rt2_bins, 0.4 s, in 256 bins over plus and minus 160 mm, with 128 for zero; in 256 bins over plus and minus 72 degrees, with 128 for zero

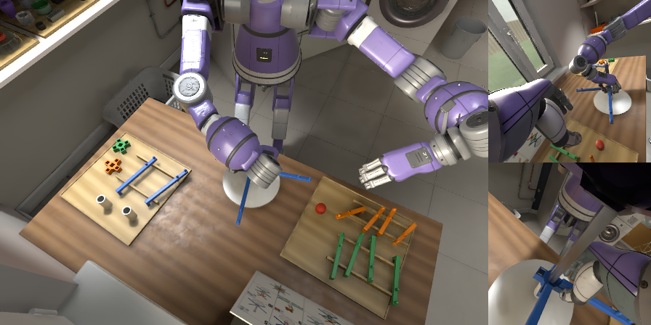R 412 39 118, -6 -5 -100, -99 10 5, 25, tips 15 26 124, 24 66 125, 7 66 125, -10 41 63. L 499 318 320, -16 -20 -97, -47 88 -11, 45, tips 15 -17 124, 21 -77 125, 4 -77 125, -12 -78 122. Base. Camera 871 60 918, -51 -8 -86, -15 99 -1

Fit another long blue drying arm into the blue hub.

0 135 132 146 128 128 120 191 128 129 128 128 128 128 128 128 128 128 128 128 128 128 128 128 128 128 135 128 128 128 128 128 128 128 128 128 128 128 128 128 128 128
